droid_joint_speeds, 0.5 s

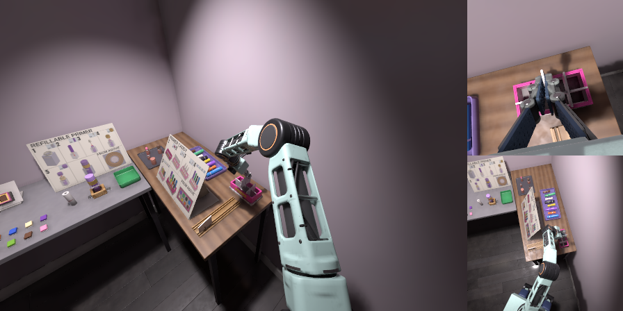R joints 6 57 28 78 -72 56 -72, 705 -9 131, 33 -44 -83, -79 -61 1, 3. Torso joints 408. Base. Head -5 35. Camera 8 128 761, 81 -7 -58, -8 -100 0

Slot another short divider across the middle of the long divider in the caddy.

[0.01, 0.05, 0.00, -0.04, 0.03, -0.02, -0.04, 1.00, 0.000, 0.000, 0.000, 0.000, 0.00, 0.00]
